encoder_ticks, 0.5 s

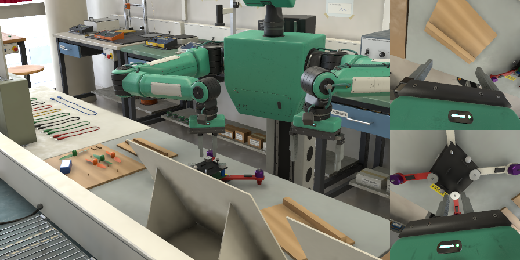R joints 86 21 -86 108 -93 94 -128, 491 -5 88, 0 0 -100, 58 -81 0, 30. L joints 105 63 -97 103 97 -95 -143, 564 384 171, 0 0 -100, -3 -100 0, 110. Torso joints 599. Base. Camera 1688 825 680, -76 -56 -33, -58 81 -4
3026,2286,1073,3282,993,3115,587,30,3240,2769,948,3215,3157,968,423,110,599,0,0,2048

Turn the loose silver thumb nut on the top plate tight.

3022,2288,1061,3284,982,3101,173,30,3240,2769,948,3215,3157,968,423,110,599,0,0,2048
